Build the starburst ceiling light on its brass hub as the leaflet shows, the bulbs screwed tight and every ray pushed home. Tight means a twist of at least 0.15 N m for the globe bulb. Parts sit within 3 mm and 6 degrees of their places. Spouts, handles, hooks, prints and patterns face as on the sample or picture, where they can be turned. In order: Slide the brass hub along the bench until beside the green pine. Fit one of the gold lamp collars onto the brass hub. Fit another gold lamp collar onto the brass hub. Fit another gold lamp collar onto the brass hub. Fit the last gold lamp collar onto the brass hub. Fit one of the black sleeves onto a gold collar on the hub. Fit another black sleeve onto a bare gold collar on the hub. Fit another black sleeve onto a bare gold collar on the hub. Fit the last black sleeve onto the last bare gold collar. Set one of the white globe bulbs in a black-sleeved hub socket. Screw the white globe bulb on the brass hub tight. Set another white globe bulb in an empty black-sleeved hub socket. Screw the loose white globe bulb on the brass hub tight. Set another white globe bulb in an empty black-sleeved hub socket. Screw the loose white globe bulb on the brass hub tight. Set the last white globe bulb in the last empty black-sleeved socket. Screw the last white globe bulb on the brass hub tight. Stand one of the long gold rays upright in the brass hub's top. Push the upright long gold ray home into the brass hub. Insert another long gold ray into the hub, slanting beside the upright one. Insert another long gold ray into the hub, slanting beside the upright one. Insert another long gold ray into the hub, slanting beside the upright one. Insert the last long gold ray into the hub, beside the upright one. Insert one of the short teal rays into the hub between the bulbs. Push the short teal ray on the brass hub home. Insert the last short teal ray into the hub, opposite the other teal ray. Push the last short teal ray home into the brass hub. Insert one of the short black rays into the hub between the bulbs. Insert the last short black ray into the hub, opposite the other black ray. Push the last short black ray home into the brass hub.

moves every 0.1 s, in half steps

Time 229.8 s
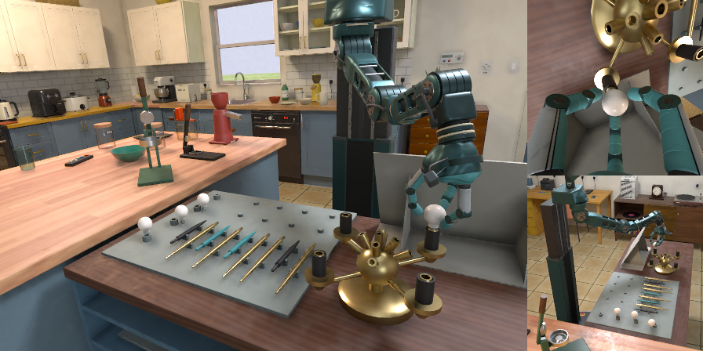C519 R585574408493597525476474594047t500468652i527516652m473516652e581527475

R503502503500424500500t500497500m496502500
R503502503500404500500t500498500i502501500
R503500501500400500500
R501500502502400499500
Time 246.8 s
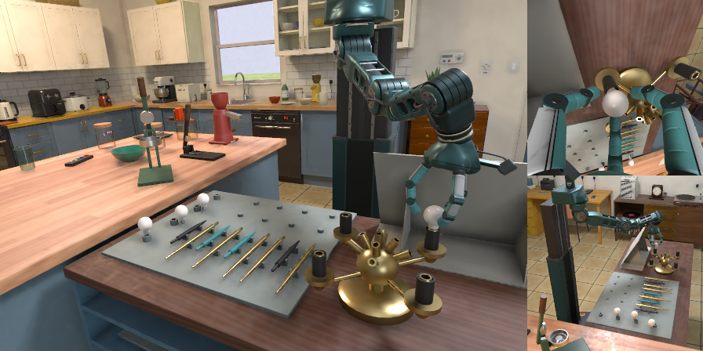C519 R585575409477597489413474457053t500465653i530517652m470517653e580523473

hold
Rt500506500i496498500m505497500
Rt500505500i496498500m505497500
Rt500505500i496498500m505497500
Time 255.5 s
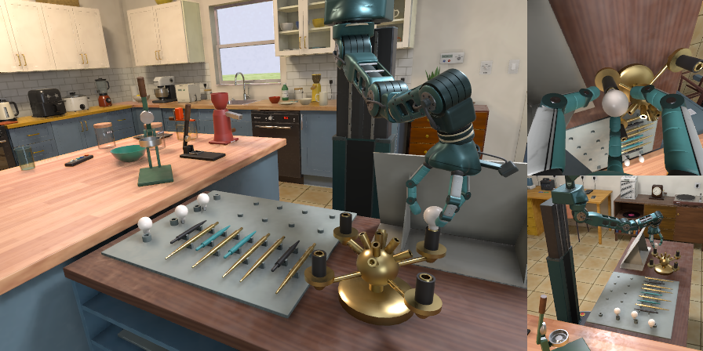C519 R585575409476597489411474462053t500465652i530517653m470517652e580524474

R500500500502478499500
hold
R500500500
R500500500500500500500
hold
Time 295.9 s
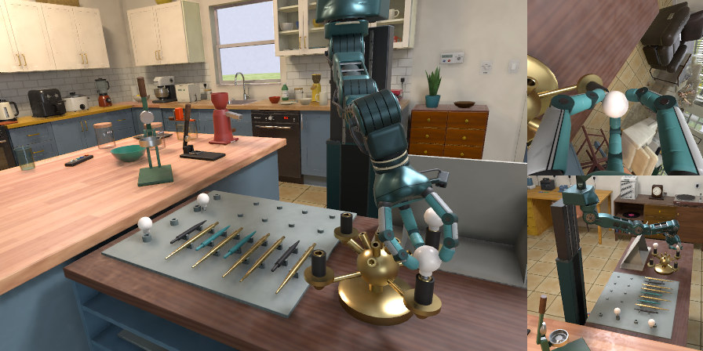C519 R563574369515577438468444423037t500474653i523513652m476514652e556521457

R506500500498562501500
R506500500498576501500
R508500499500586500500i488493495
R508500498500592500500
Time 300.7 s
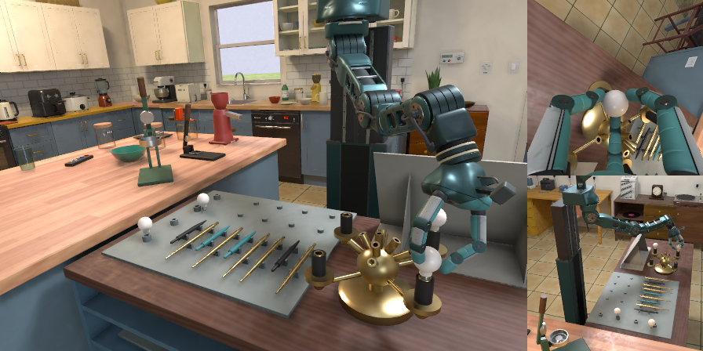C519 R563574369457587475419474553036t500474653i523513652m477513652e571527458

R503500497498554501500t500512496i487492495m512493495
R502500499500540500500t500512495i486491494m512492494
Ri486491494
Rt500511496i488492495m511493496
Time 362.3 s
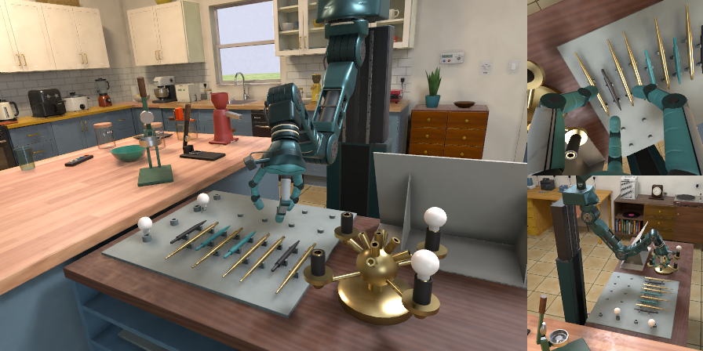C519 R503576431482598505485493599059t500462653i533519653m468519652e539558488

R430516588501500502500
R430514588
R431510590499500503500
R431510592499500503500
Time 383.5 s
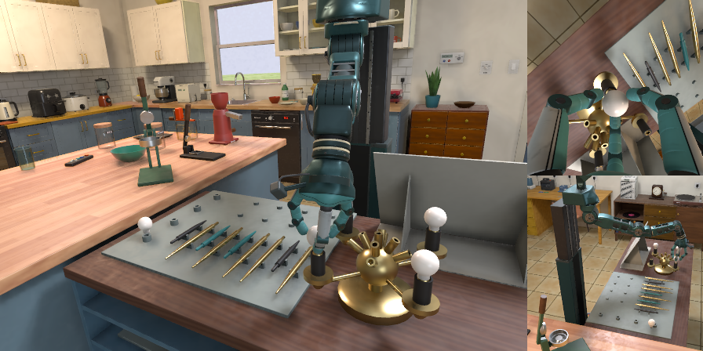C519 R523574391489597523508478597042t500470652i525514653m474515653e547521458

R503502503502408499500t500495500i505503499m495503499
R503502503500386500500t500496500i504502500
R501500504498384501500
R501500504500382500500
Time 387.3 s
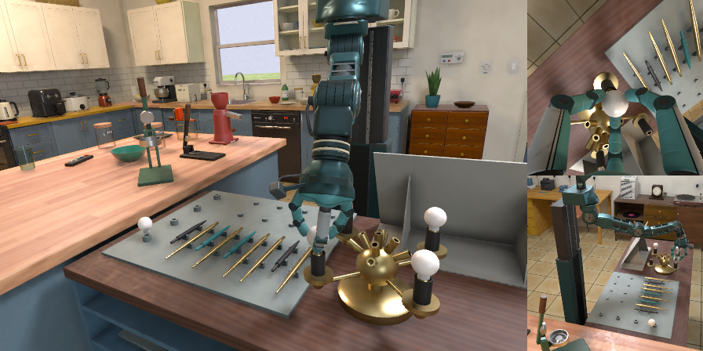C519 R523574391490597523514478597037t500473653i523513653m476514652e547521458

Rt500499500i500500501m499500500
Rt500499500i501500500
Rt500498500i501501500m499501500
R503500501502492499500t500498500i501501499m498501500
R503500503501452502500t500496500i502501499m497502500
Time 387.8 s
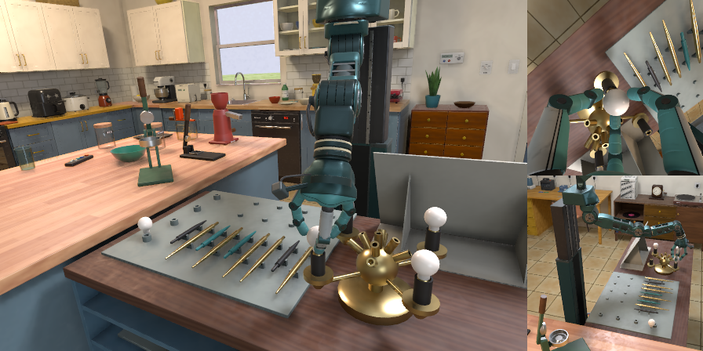C519 R524574391490597523512478597042t500471653i526515653m475514652e548521458

R501502504499408503500t500494500i506503499m495503500
R500502506499386503500i506504499
R499500504496382501500i504502500
R499500504496382499500i501500500
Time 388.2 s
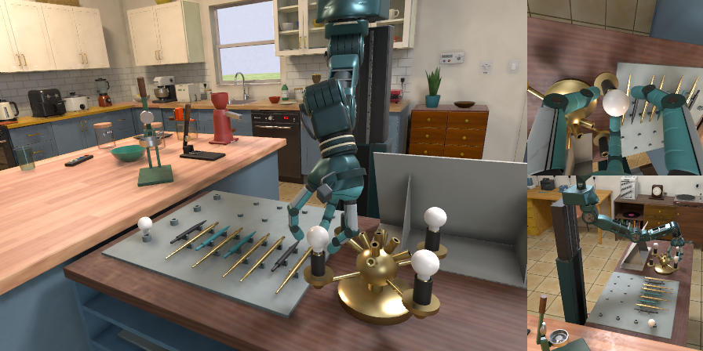C519 R524574391475597505435479573053t500465653i531518652m470517652e546530462

R497500503497382499500
R497500503497382499500
R497500503497384499500
R499500503499398498500
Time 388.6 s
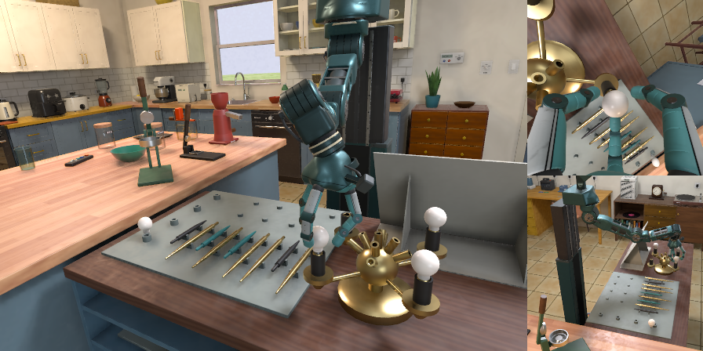C519 R523574391481597482402480500053t500465653i531518652m470517652e540528463

R498498501499414498500
R498500501499426498500
R498500501499454498500
R498498501499482498500
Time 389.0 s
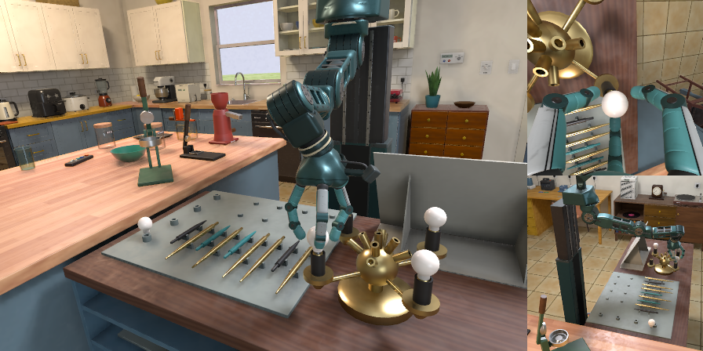C519 R523574391491597476411482459053t500465653i531518652m470517652e537515460

hold
hold
Rt500503500i498499500m502499500
Rt500506500i496498500m504498500
Ri496498500m504498500
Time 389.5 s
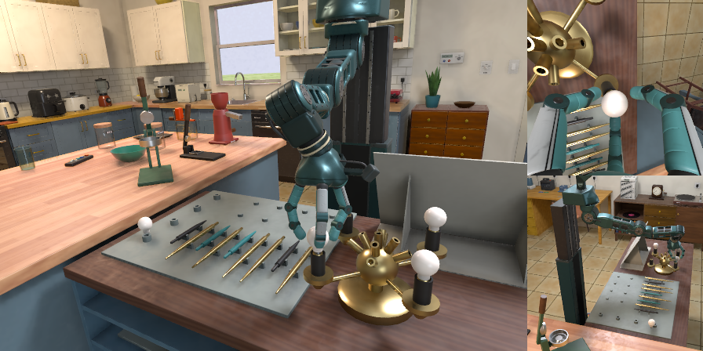C519 R523574391492597476411482459051t500467653i530517652m471517652e536514460

Rt500506500i496498500m504498500
Rt500506500i496498500m504498500
Rt500501500i496498500m504498500
R500500500i496498500m501500500
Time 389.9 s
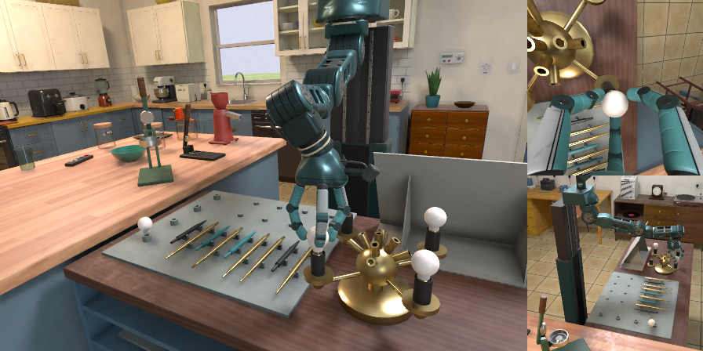C519 R523574392492597476411482459039t500473653i524514652m475514653e537514460

R500500500500506500500i496498500
R502500499500532500500t500502499i499500499m501499499
R502500499500562500500t500507498i495497498m507496498
R502502499500582500500t500510497i491495496m512493496
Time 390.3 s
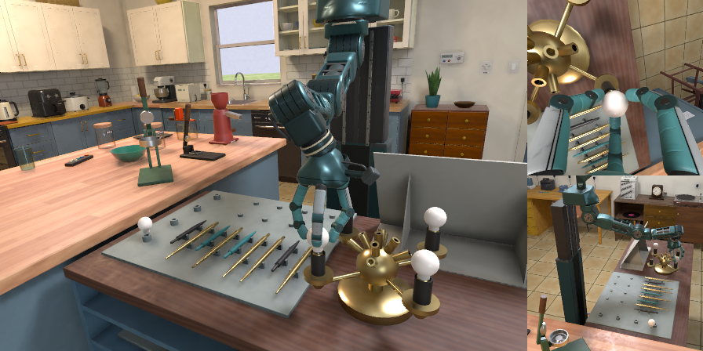C519 R523574391486597478404482480038t500473653i523513652m476514652e538522462

R502500499501598502500i490494496
R501500497500610500500
R501500497500616500500t500509497i490494496
R501500497500618500500t500510496i488493495m512493494
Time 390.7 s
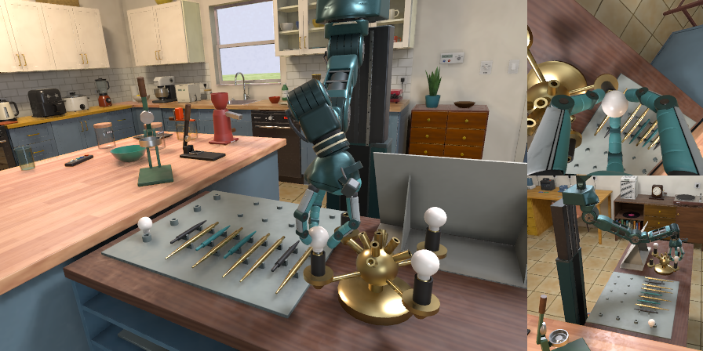C519 R523574391475597495417481552036t500474653i522513652m477514653e543532464

R500500500498618501500t500511496i487493495m514492494
R500500500498618501500t500512495i487492494
R500500500500618500500m514492494
R500500500501608502500
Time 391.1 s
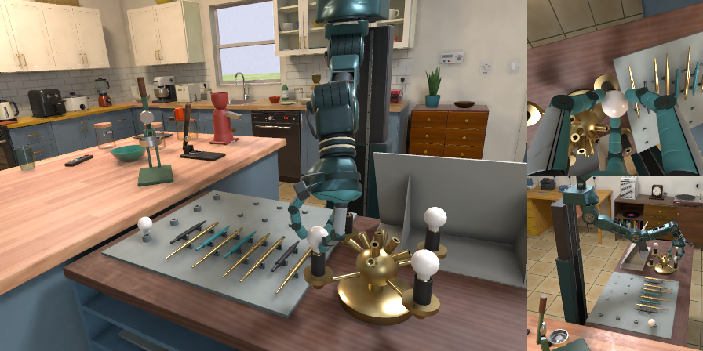C519 R523575391480597515485482597036t500474652i522513652m477513652e548531462

R500500500501566502500
R503498501501524502500
hold
hold
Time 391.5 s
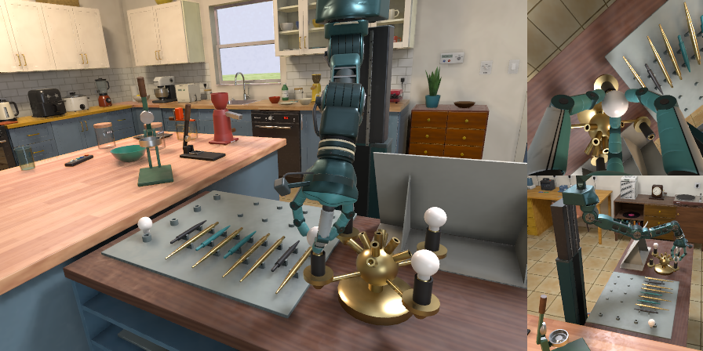C519 R523575391484597520514482597036t500474652i522513652m477513652e549527460

Rt500508497i491495496m510494496
Rt500502499i497498499m503498499
Rt500499500i501500500m499500500
Rt500499500i501501500m499501500
Rt500499500i501501500m498501500
R501500502500492500500t500498500i502501500m498501500
R501500502501452497500t500494500i505503500m495503500
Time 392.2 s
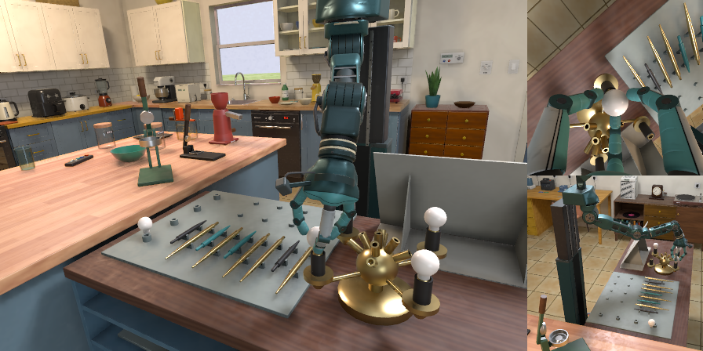C519 R523574391484597520512482598042t500471653i525514652m475515653e550527460

R501502504503410497500t500494500i505503500m495503500
R501500504503388497500
R501500502503382497500
R499498503504382499500
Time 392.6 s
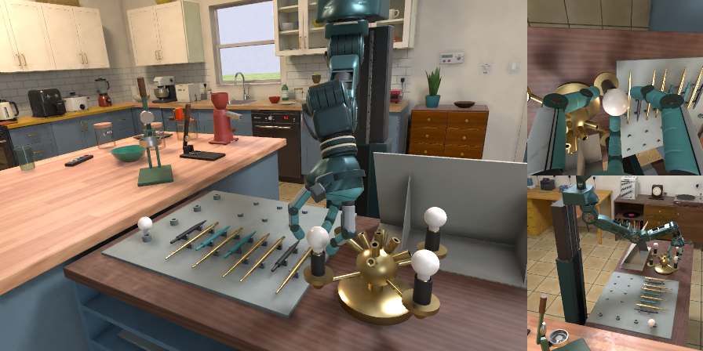C519 R524575392475597507443480580053t500465653i530517653m470517653e546532463

R499500503504382499500
R499500503504382501500
R496498501503384501500
R496500501503384501500
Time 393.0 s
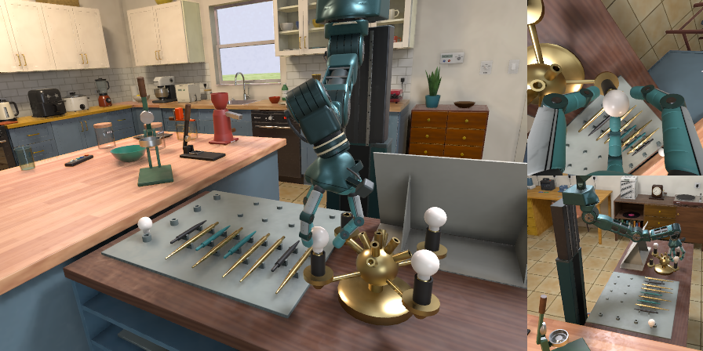C519 R524575392476596490404478519053t500465653i530517653m470517653e541526462

R499500503503390501500
R501498502503430501500
R501498502502474499500
hold
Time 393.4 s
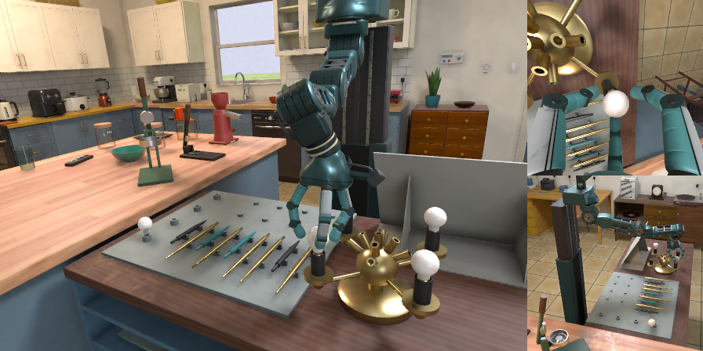C519 R524575392485597479412478458053t500465653i530517653m470517653e539515459

R500500500500500500500
hold
Rt500504500i497499500m503498500
Rt500506500i496497500m505497500
Rt500506500i496497500
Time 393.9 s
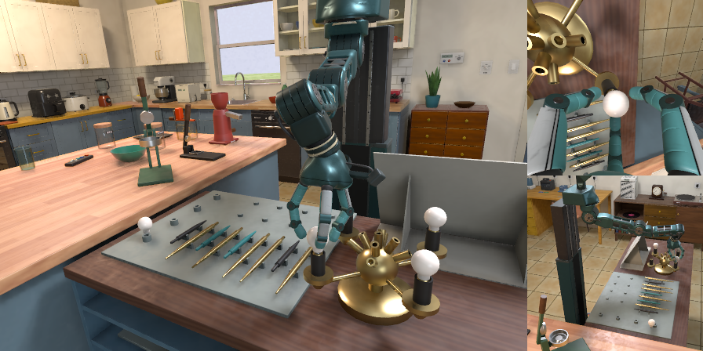C519 R524575392485597479412478458048t500468653i528516653m472516653e539514459

Rt500506500i496497500m505497500
Rt500506500i496497500m505497500
Rt500506500i496497500m505497500
Rt500502499i498499499m502499499
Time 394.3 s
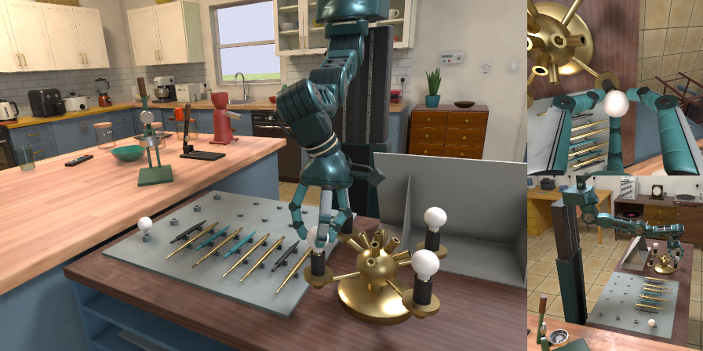C519 R524574392485597479412478458038t500475653i524514653m476514653e539514459

Rt500505497i493496497m507496496
R499500498500508500500t500509496i488493495m513493494
R501500497500548500500t500512495i486492493m515491493
R503500495500590500500i486492494
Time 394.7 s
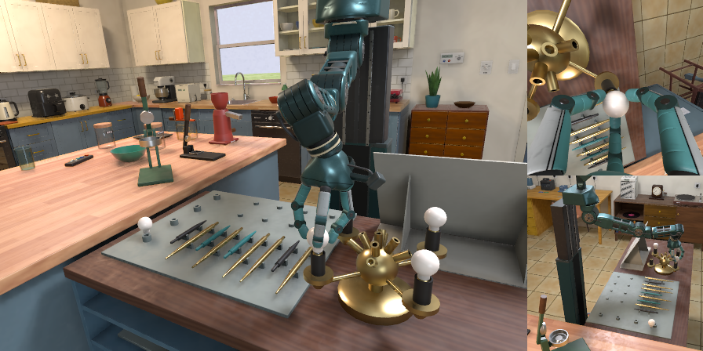C519 R524575392481597483405477479036t500475652i523513652m477514652e539518459

R503498495498612501500t500511496
R501498496498618501500t500510496i488493495m513493494
R501500496500620500500t500511496i487493495m514492494
R501498496500618500500
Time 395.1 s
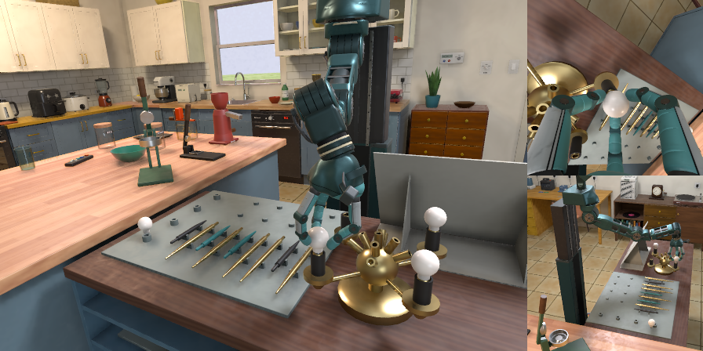C519 R524575391474597504422477558036t500475652i523513652m477514652e543527462

R499498496500618500500
R499500496500618500500i487492494
R497500497500618500500
R497498497498610501500
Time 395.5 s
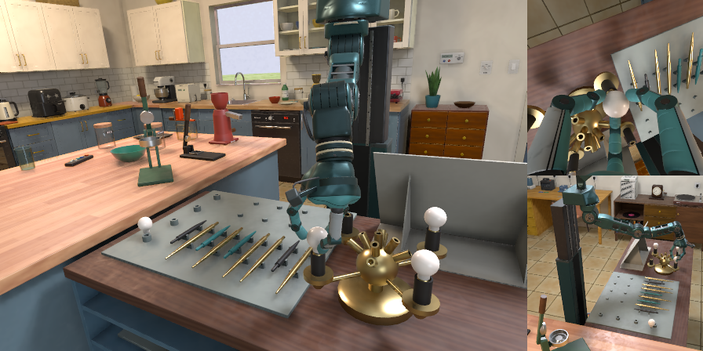C519 R523575391486597522493477597036t500475652i523513652m477514652e546523459

R499498498498570501500
hold
R502498499500504500500t500509497i488494495m512493495
Rt500508497i490495496m511494496
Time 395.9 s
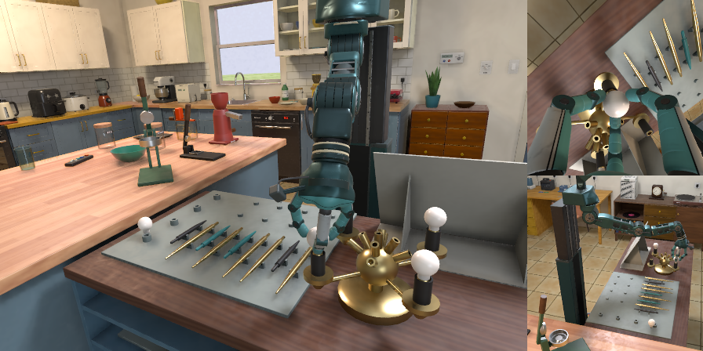C519 R523575391491597524513477596036t500475652i523513652m477514652e547520458

Rt500507497m510494496
Rt500506498i493496497m508496497
Rt500502499i497499499m503498499
Rt500499500i501500500m499500500
Rt500499500
Rt500498500i501501500m498501500
Rt500498500i501501500m498501500
R501500502500492500500t500494500i504503500m495503500
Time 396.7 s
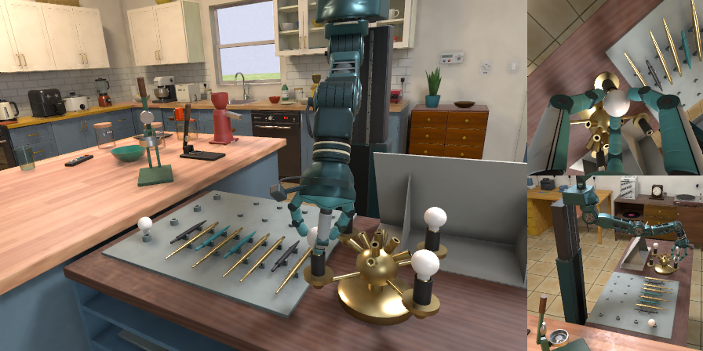C519 R523575391490597524513477597042t500472652i526515653m474515653e547519458

R501500504500452500500t500493500i505503500
R502502506501410502500i504502500
R502500506500388500500i501501500
R501500504500382500500
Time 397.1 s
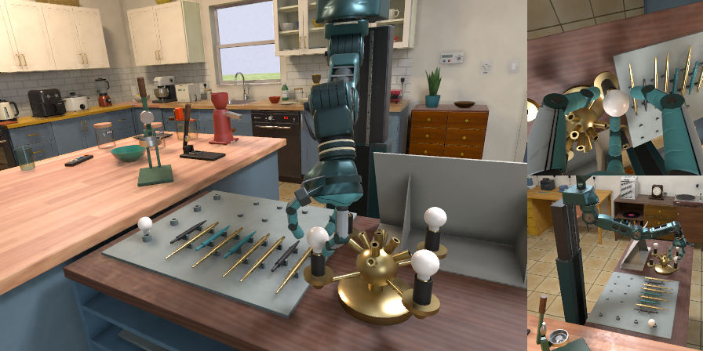C519 R524575391480596518471477593053t500466653i530518653m470517653e546527461

R499500504500380500500
R499502504500382500500
R497500503500382500500
R497498503500382500500
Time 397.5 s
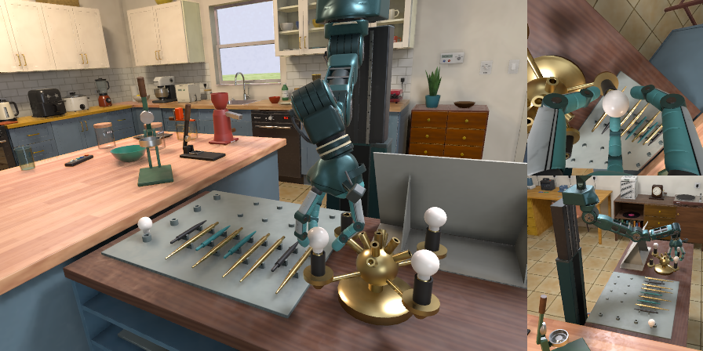C519 R523575391474596494407477529053t500466652i530518653m470517653e542527462

R497498503502382499500
R498498501502390499500
R501498502499430498500
R501500502499474498500
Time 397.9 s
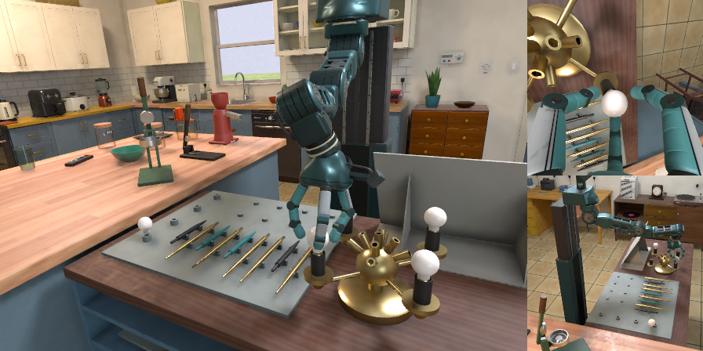C519 R523575391485596478411477460053t500466652i530518653m470517653e539515459

hold
hold
Rt500503500i497498500m503498500
Rt500505500i495497500m505497500
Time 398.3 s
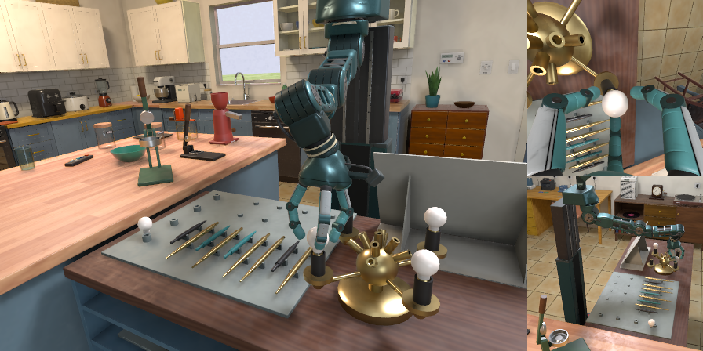C519 R523575392486597478412477458052t500466652i530517653m471517653e539514459

Rt500505500
Rt500505500i495497500m505497500
Rt500505500i495497500m505497500
Rt500505500i495497500m505497500
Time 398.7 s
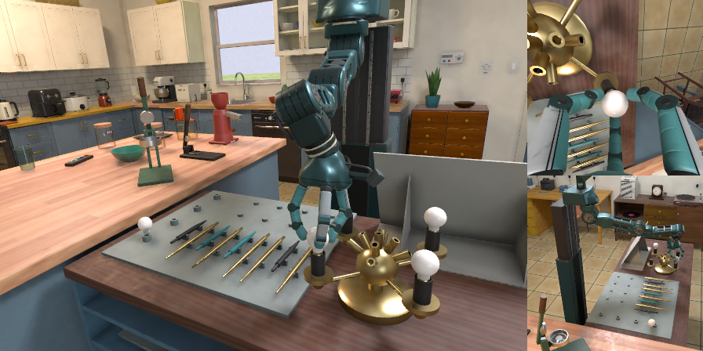C519 R523575392486597478412477459039t500472653i524514653m476514653e539514459

Rt500501499i499499499m502499499
R500500500500508500500t500505498i494496497m507496497
R501500497500544500500t500509496i488493494m512493494
R503500497500582500500t500512495i486492493m515491493
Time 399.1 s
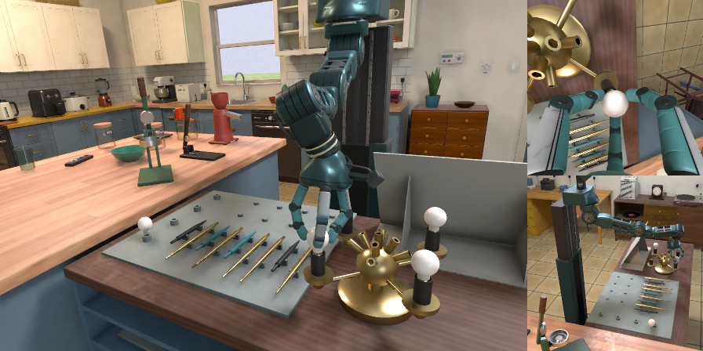C519 R523575391483597480407477470037t500473652i523513652m477513652e539518460

R503500497500606500500i487492494
R503498497500614500500t500511496
R501498497500618500500
R501498497498618501500
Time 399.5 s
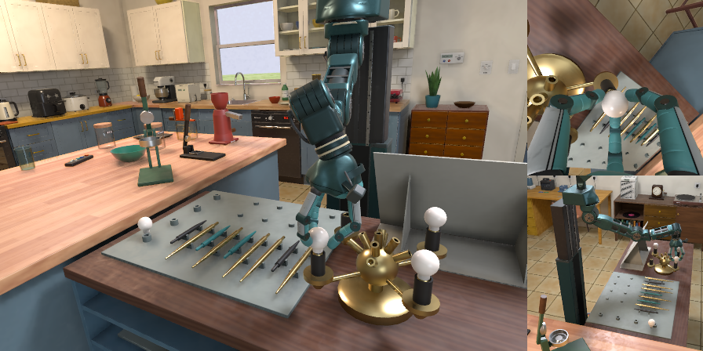C519 R523575391474597499414477546036t500474652i522513652m477513652e543527462

R501498497498618501500
R499498498500618500500
R499498498500618500500
R499498498501614502500
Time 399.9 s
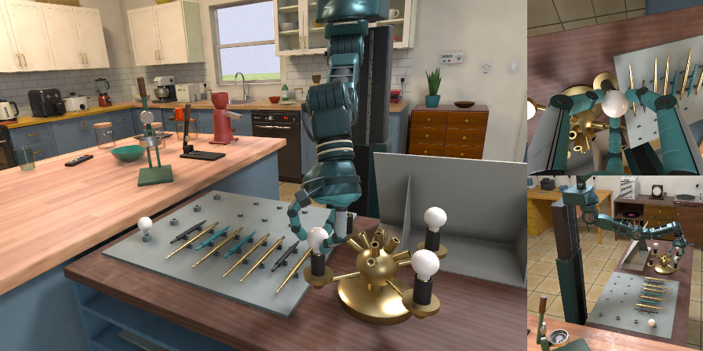C519 R523575391483597519478477595036t500474652i522513652m477513652e546525460

R499498498499580503500
hold
R502498499500506500500
hold
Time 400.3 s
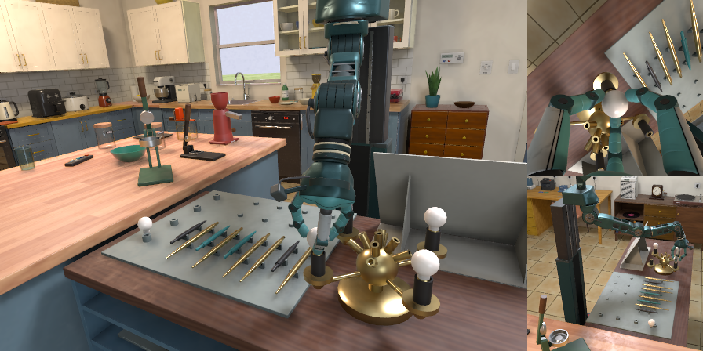C519 R523575391489597524513478597036t500474652i523513652m477513652e547521458

Rt500509497i488493496m512492495
Ri489494496m511493495
Rt500504499i495497498m505497498
Rt500499500i500500499m499500500
Ri501500500
Rt500498500i501501500m499501500
Rt500498500i501501500m498501500
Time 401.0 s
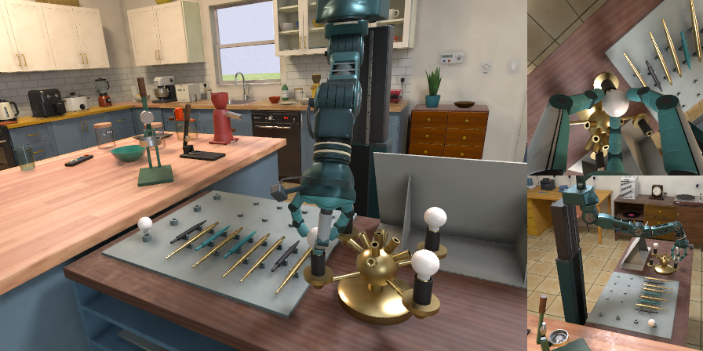C519 R523575391490597524513478597040t500472652i525514653m476514653e547521458

R501500502500498500500t500496500i503502500m496502500
R501500502500462500500t500495500i505503500m495503500
R501500504502416499500t500496500
R501500504500390500500t500497500
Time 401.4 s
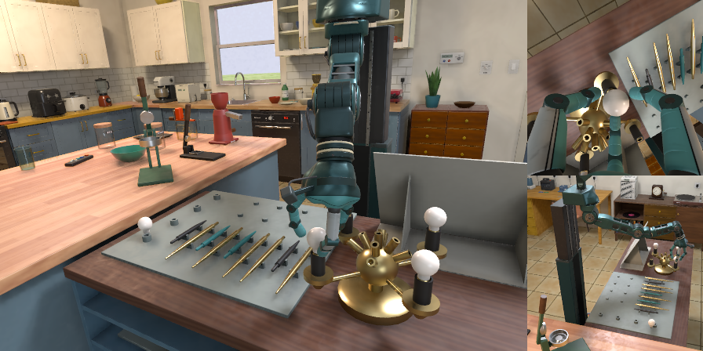C519 R524575391483596520485477596051t500467652i529517653m471517653e547524460

R501500504500384500500
R501500504500382500500
R499500503500382500500
R497500503502382499500
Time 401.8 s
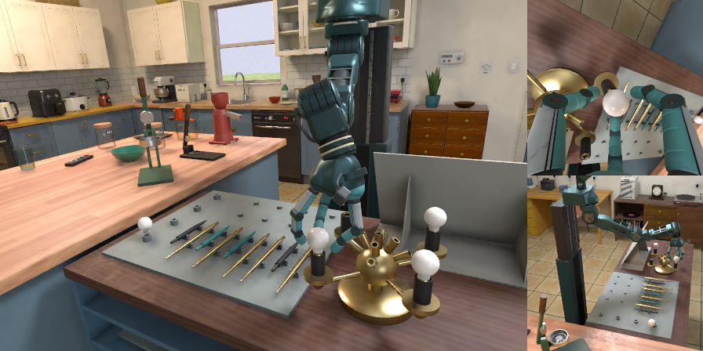C519 R524575391473596501418477552053t500465652i530518653m470517653e544528462

R497500503502382499500
R497500503501386497500
R499500503499388498500
R501498502500420500500
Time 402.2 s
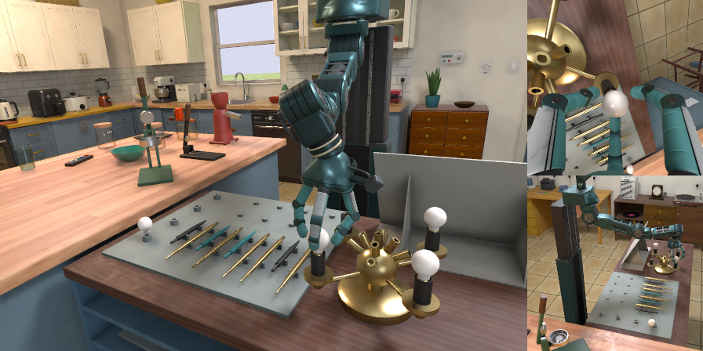C519 R523575391482596481406477473053t500465652i530518653m470517653e539518460

R501498502500464500500
hold
hold
Rt500504500i496498500m504498500
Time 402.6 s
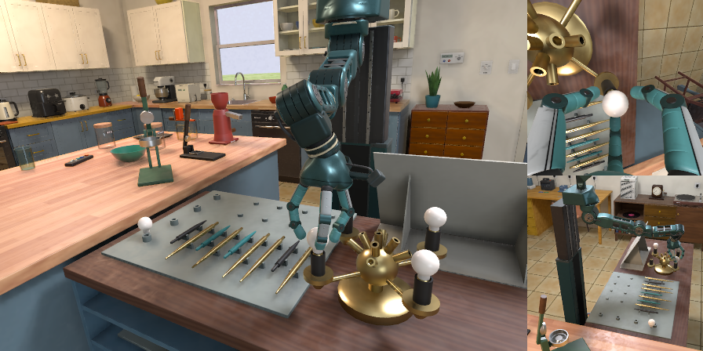C519 R523575392485596478412477459053t500465652i530518653m470517653e539515459

Rt500505500i495497500m505497500
Rt500505500
Rt500505500i495497500m505497500
Rt500505500i495497500m505497500
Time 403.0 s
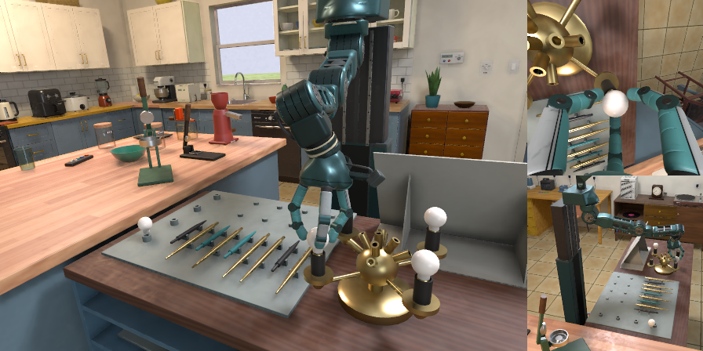C519 R523575392485596478412477459040t500472652i524514653m475514653e539515459

Rt500505500i495497500m501500500
Rt500501500i498499499m503499499
R499500498500508500500t500505498i493496497m508495497
R499502498500542500500t500508497i490494495m513493495
